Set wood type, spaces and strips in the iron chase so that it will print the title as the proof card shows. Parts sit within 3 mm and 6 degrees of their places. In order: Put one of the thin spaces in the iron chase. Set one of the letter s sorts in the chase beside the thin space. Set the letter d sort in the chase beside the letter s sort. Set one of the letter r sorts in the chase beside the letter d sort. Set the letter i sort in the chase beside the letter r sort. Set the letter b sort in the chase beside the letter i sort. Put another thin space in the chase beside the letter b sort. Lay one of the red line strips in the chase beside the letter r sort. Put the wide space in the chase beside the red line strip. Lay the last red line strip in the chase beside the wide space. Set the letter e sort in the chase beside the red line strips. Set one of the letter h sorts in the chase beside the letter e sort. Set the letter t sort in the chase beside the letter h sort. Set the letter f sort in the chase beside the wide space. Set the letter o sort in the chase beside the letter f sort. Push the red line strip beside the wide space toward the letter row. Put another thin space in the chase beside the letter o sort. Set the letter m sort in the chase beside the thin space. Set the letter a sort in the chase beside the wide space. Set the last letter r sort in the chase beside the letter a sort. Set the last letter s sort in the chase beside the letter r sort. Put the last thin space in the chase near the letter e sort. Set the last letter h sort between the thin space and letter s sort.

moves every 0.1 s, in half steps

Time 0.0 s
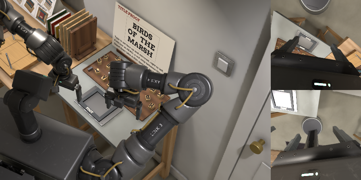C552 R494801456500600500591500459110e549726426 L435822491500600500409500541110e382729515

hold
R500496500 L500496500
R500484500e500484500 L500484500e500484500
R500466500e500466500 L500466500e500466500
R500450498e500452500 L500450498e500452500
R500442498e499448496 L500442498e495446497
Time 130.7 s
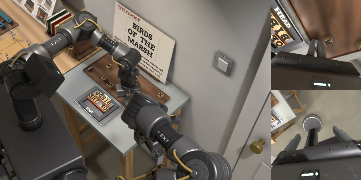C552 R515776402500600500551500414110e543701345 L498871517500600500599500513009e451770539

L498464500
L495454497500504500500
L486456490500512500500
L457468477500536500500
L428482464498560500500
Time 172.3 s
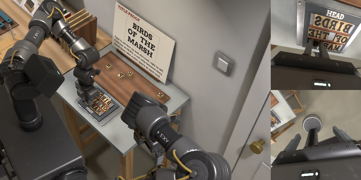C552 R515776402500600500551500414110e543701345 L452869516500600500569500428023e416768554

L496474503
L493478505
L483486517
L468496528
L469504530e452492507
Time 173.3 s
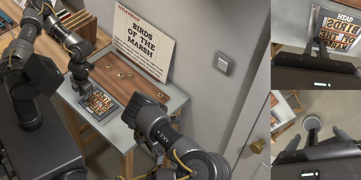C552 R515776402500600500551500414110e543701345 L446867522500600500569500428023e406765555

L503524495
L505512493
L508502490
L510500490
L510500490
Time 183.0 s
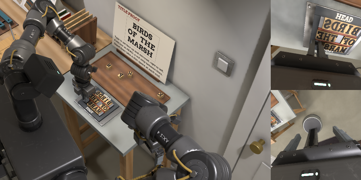C552 R515776402500600500551500414110e543701345 L448870521500600500569500428009e409768554

L498500502500500500504
hold
hold
hold
L502496498
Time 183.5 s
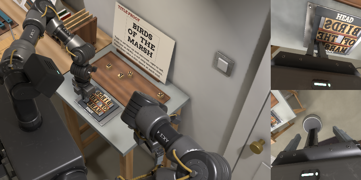C552 R515776402500600500551500414110e543701345 L448870521500600500569500428013e409767555

L502488498
L502474498
L507464503500502500500
L519460513500510500500
L538468530500520500520e514470501
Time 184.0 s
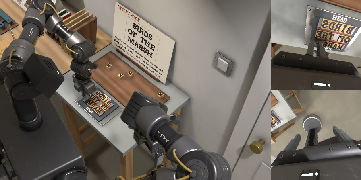C552 R515776402500600500551500414110e543701345 L449865521500600500569500427013e408764555

L564482549500536500500
L585494566500548500500
L595498574500556500500
L597498578500558500500
L597498576502558500500e576490484
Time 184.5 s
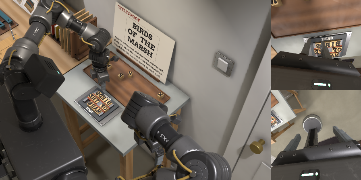C552 R515776402500600500551500414110e543701345 L469862537500600499534499406033e420760553

L597500576502556500500e586488478
L597500576502556500500
L597500576500556500500
L592500573500556498500
L578504561502546498500
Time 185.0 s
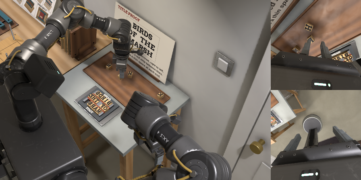C552 R515776402500600500551500414110e543701345 L491862554499600499491499400033e442759546

L553510543502532500500e559528465
L526514522502518500500
L507512507
L501506504
hold
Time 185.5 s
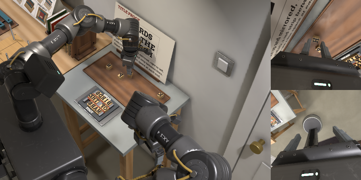C552 R515776402500600500551500414110e543701345 L500864562500600500471500404033e450764541

hold
hold
L500508498
L500516500500498500500
L498522500
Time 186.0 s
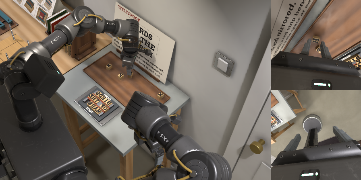C552 R515776402500600500551500414110e543701345 L500865562500600500472500404033e450765541

L498520500
L500516500
L502510500
L500506500
hold
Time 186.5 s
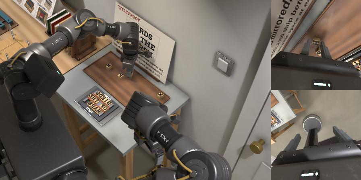C552 R515776402500600500551500414110e543701345 L500869562500600500472500404033e451768540

hold
L500498500500500500467
hold
hold
hold
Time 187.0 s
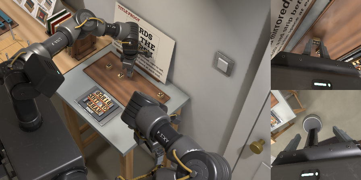C552 R515776402500600500551500414110e543701345 L500869562500600500472500404025e451768540

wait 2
L500498500
L500492500
L500476500
L498462498500498500500
L495454495500492500500
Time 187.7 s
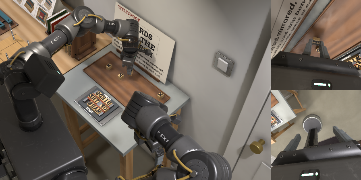C552 R515776402500600500551500414110e543701345 L500865562500600500472500404025e450765541

L488456488500482500500
L468470471500454500500
L449484454500426500500
L435494445500406500500
L430498441498398500500
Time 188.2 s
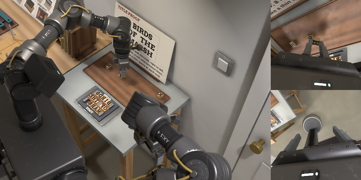C552 R515776402500600500551500414110e543701345 L490858553500600501526501403025e437761548

L428500438498394500500e429512525
L429500436498392500500e433508520
L429500436498392500500
L430502437498392500500
L428500438500392502500
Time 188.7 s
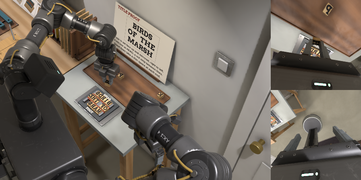C552 R515776402500600500551500414110e543701345 L472858537501600500592500462025e420764553

L430500437500394502500
L430500437498394500500e461498507
L430500439498394500500e467490506
L432500439498396500500e472498503
L437502444498406500500e478504500
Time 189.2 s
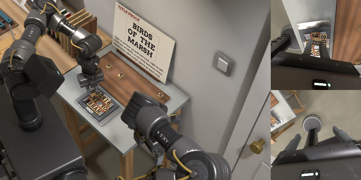C552 R515775402500600500551500414110e543701345 L455858522500600500588500548025e411765555

L452510458500428500500e486510501
L473512476500458500500
L490512490498480502500
L497506496
hold
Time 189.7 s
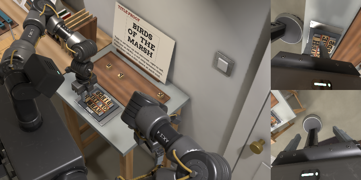C552 R515776402500600500551500414110e543701345 L450861518499600500571501570025e409767555

hold
hold
L500502500
L500508500
L502512500
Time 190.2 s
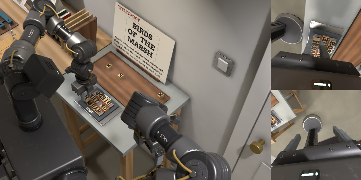C552 R515776402500600500551500414110e543701345 L450862518499600500572501570025e409768555

L502512498502500498500
L504508497
L505504495
L503506495
L504510497
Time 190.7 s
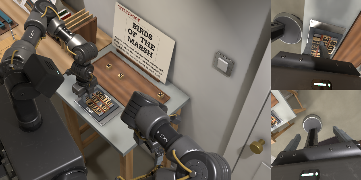C552 R515776402500600500551500414110e543701345 L450864517500600501572499570025e410769554

L504510501
L507506505
L505504503
L502506502
L502510500500500500500
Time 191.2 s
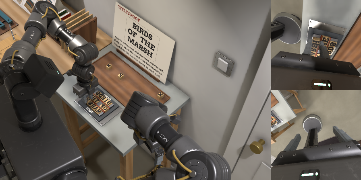C552 R515776402500600500551500414110e543701345 L451865518500600500572500570025e410770554

L500512500
hold
L500504500
hold
hold
L500500500500500500510
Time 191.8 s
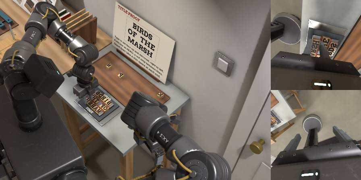C552 R515776402500600500551500414110e543701345 L451867518500600500572500570025e410771554

L500500500500500500504
hold
hold
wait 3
L500498500
L500492500
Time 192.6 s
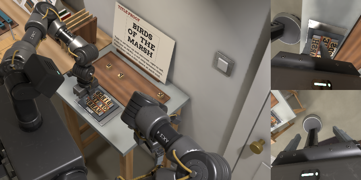C552 R515776402500600500551500414110e543701345 L451867518500600500572500570029e410771554

L500478500
L500464502
L507452515
L514444532500500500540
L526438554500500500540e491442504
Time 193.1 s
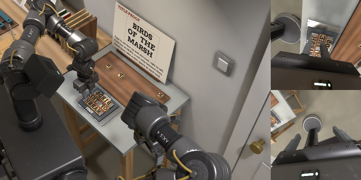C552 R515776402500600500551500414110e543701345 L452858520500600500572500570029e408766555

L531436570500500500540e489438504
Re502500502 L534438573500500500540e492440501
L530444566500500500540e498446498
L522460545500500500540
L512478524500500500540
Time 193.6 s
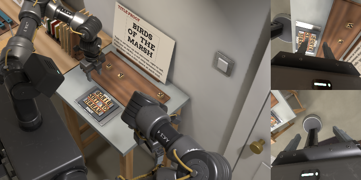C552 R515776402500600500551500414110e543701346 L459844535500600500572500570048e407752555

L504492509500500502540
L501498504500500500540
hold
hold
hold
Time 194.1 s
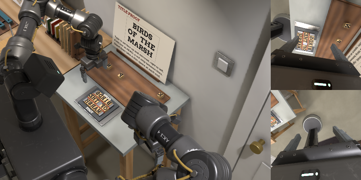C552 R515776402500600500551500414110e543701346 L460843537500600500572500570110e407751555

hold
hold
hold
hold
hold
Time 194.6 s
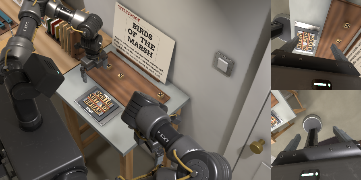C552 R515776402500600500551500414110e543701346 L460843537500600500572500570110e407751555

hold
hold
hold
hold
hold
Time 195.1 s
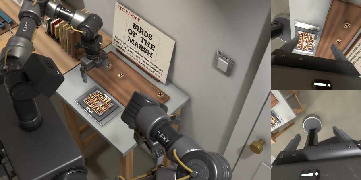C552 R515776402500600500551500414110e543701346 L460843537500600500572500570110e407751555

done
